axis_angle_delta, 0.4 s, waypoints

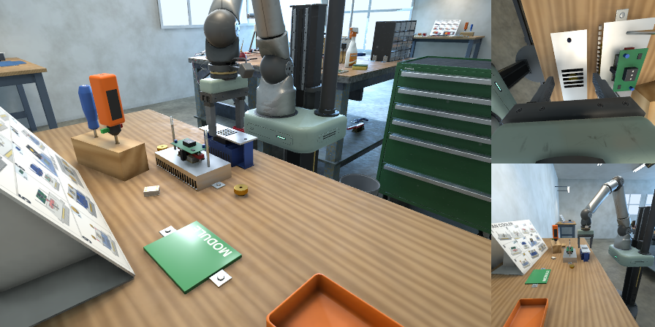R 420 177 84, 0 0 -100, 100 -1 0, 76. Base. Camera 874 744 321, -61 -67 -42, -73 68 -2

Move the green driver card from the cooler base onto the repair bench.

position: 3.6 0.0 3.3; rotation: -0.18 0.91 0.36 0.1
